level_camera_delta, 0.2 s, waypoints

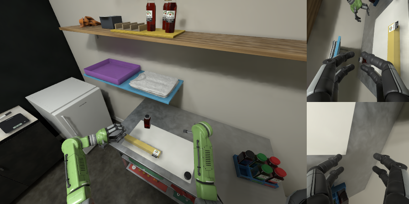R 303 671 441, 27 84 46, 15 -51 85, 75, tips 18 -46 146, 18 46 146, -18 46 146, -18 -46 147. L -186 584 412, 84 22 49, -5 94 -34, 15, tips 19 15 147, 18 -15 146, -18 -15 146, -18 15 146. Base. Camera 826, 0 65 76, 100 0 0

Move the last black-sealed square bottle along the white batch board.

R438506520503474484501t500500500i500501500m500501500r500499500 L500500500500500500501t500501499i500500500m500500500r500500500 B500500500
